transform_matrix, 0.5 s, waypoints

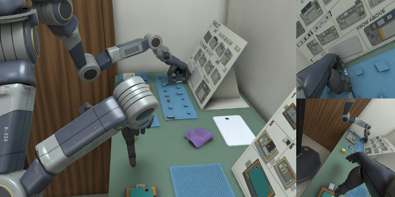R 318 -185 115, 0 9 -100, 3 100 9, 96, tips 15 -12 123, 21 106 124, 4 106 125, -13 107 122, -28 104 102. L 545 441 12, 2 0 -100, -98 -20 -2, 14, tips 18 -26 107, 18 -66 108, 6 -43 69, -10 -40 61, -20 -39 55. Base. Camera 324 -816 559, 5 90 -44, 100 -7 -3
right matrix: -1.000 0.027 0.000 0.318 0.027 0.996 0.087 -0.185 0.002 0.087 -0.996 0.115; gripper: 0.096; thumb: 0.015 -0.012 0.123; index: 0.021 0.106 0.124; middle: 0.004 0.106 0.125; ring: -0.013 0.107 0.122; little: -0.028 0.104 0.102
left matrix: 0.200 -0.980 0.023 0.545 -0.980 -0.200 0.005 0.441 0.000 -0.023 -1.000 0.012; gripper: 0.014; thumb: 0.018 -0.026 0.107; index: 0.018 -0.066 0.108; middle: 0.006 -0.043 0.069; ring: -0.010 -0.040 0.061; little: -0.020 -0.039 0.055
base: 0.000 0.000 0.000

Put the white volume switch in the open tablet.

right matrix: -1.000 0.027 0.000 0.318 0.027 0.996 0.088 -0.185 0.002 0.088 -0.996 0.115
left matrix: 0.493 -0.870 0.019 0.491 -0.870 -0.493 0.010 0.431 0.001 -0.022 -1.000 0.033; gripper: 0.000; thumb: 0.017 -0.030 0.105; index: 0.018 -0.061 0.106; middle: 0.006 -0.043 0.064; ring: -0.010 -0.041 0.057; little: -0.021 -0.040 0.052
